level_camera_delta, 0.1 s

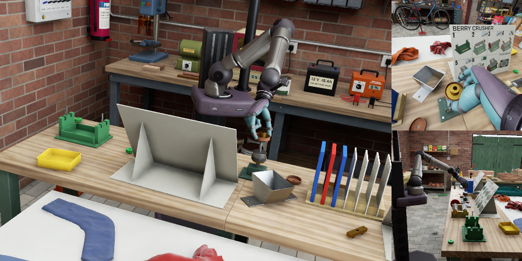R 295 562 1435, 28 86 -42, -83 0 -55, 33, tips 15 13 124, 15 78 125, 6 44 66, -9 40 58, -21 39 53. Base. Camera 733, 3 37 93, 100 -9 0

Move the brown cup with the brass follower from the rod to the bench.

R512512533500495500485t501511499i501488499m500500497r500501498l500501499 B500500500
